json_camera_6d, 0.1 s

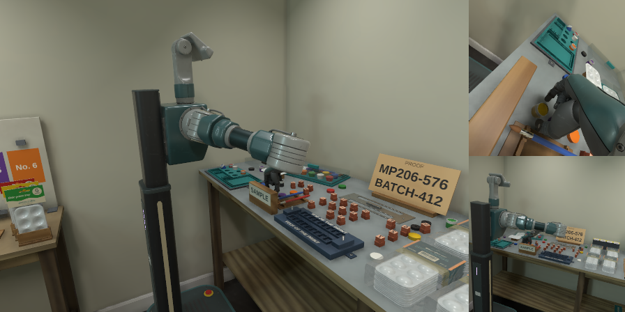R 158 147 1209, 4 97 25, -44 -21 87, 23, tips 15 20 124, 15 74 126, 7 44 74, -10 40 66, -21 39 59. Base. Camera 488, -4 -97 -25
{"arm": {"position": [0.158, 0.147, 1.209], "rotation": [-0.896, 0.145, -0.421, -0.443, -0.211, 0.871], "gripper": 0.023, "thumb": [0.015, 0.020, 0.124], "index": [0.015, 0.074, 0.126], "middle": [0.007, 0.044, 0.074], "ring": [-0.010, 0.040, 0.066], "little": [-0.021, 0.039, 0.059]}, "base": [0.000, 0.000, 0.000]}

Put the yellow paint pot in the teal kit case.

{"arm": {"position": [0.158, 0.154, 1.210], "rotation": [-0.894, 0.146, -0.424, -0.447, -0.207, 0.870], "gripper": 0.024, "thumb": [0.015, 0.021, 0.124], "index": [0.015, 0.074, 0.126], "middle": [0.007, 0.044, 0.074], "ring": [-0.010, 0.040, 0.066], "little": [-0.021, 0.039, 0.059]}, "base": [0.000, 0.000, 0.000]}
